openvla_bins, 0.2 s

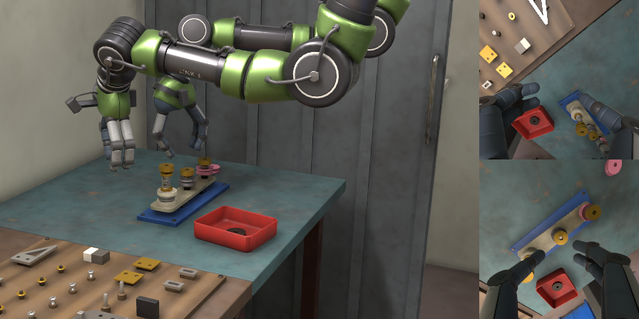R -119 -27 1510, 12 91 39, 81 -32 49, 42, tips 0 -30 146, 12 29 146, -12 29 147. L -230 3 1328, -2 95 30, -41 -28 87, 56, tips 0 38 137, 12 -36 138, -12 -35 136. Base. Camera 560, 2 -95 -30

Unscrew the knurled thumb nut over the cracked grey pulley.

130 139 137 128 150 135 85 128 128 128 128 128 128 128 128 128 128 128 128 128 128 128 76 128 123 127 128 134 127 128 134 128 128 128 128
